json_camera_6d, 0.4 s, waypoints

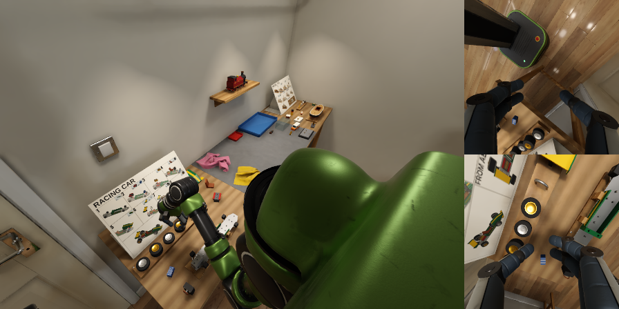R -232 288 773, 0 78 63, 100 5 -6, 23, tips 0 -21 145, 12 20 146, -12 20 146. L -408 516 488, 26 77 59, -96 16 22, 56, tips 0 37 145, 12 -36 147, -12 -36 147. Base. Head -56 39. Camera 1660, 0 -78 -62
{"right": {"position": [-0.232, 0.288, 0.773], "rotation": [0.075, -0.625, 0.777, 0.997, 0.050, -0.056], "gripper": 0.023, "thumb": [0.000, -0.021, 0.145], "index": [0.012, 0.020, 0.146], "middle": [-0.012, 0.020, 0.146]}, "left": {"position": [-0.408, 0.516, 0.488], "rotation": [-0.073, 0.624, -0.778, -0.963, 0.159, 0.218], "gripper": 0.056, "thumb": [0.000, 0.037, 0.145], "index": [0.012, -0.036, 0.147], "middle": [-0.012, -0.036, 0.147]}, "base": [0.000, 0.000, 0.000], "head": [-0.971, 0.674]}

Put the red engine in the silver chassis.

{"right": {"position": [-0.232, 0.287, 0.775], "rotation": [0.075, -0.624, 0.778, 0.997, 0.050, -0.056], "gripper": 0.024, "thumb": [0.000, -0.021, 0.145], "index": [0.012, 0.020, 0.147], "middle": [-0.012, 0.020, 0.147]}, "left": {"position": [-0.408, 0.515, 0.488], "rotation": [-0.073, 0.623, -0.779, -0.963, 0.159, 0.218], "gripper": 0.057, "thumb": [0.000, 0.037, 0.146], "index": [0.012, -0.036, 0.147], "middle": [-0.012, -0.036, 0.147]}, "base": [0.005, -0.116, 0.001], "head": [-0.971, 0.674]}
